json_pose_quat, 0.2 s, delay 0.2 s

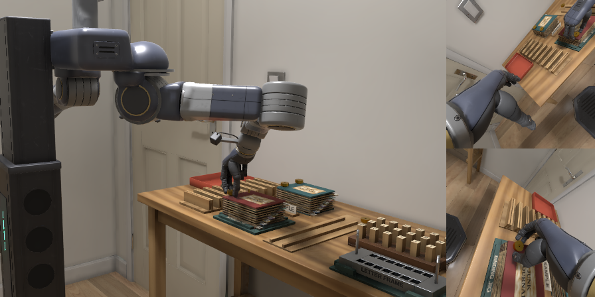R 424 -75 75, 0 -1 -100, 23 97 -1, 28, tips 15 25 125, 24 68 126, 6 68 125, -10 40 65, -22 40 58. L 307 276 259, -12 0 -99, -96 24 12, 96, tips 15 12 123, 21 -106 124, 4 -106 125, -13 -107 122, -28 -104 102. Base. Camera -396 -1170 443, 57 80 -18, 81 -58 2
{"right": {"position": [0.424, -0.075, 0.075], "rotation": [0.001, 0.117, 0.993, -0.003], "gripper": 0.028, "thumb": [0.015, 0.025, 0.125], "index": [0.024, 0.068, 0.126], "middle": [0.006, 0.068, 0.125], "ring": [-0.010, 0.040, 0.065], "little": [-0.022, 0.040, 0.058]}, "left": {"position": [0.307, 0.276, 0.259], "rotation": [0.049, 0.617, -0.784, -0.036], "gripper": 0.096, "thumb": [0.015, 0.012, 0.123], "index": [0.021, -0.106, 0.124], "middle": [0.004, -0.106, 0.125], "ring": [-0.013, -0.107, 0.122], "little": [-0.028, -0.104, 0.102]}, "base": [0.000, 0.000, 0.000]}

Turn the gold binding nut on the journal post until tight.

{"right": {"position": [0.423, -0.074, 0.075], "rotation": [-0.001, -0.249, 0.969, 0.000], "thumb": [0.015, 0.025, 0.124], "ring": [-0.010, 0.040, 0.066], "little": [-0.021, 0.039, 0.060]}}
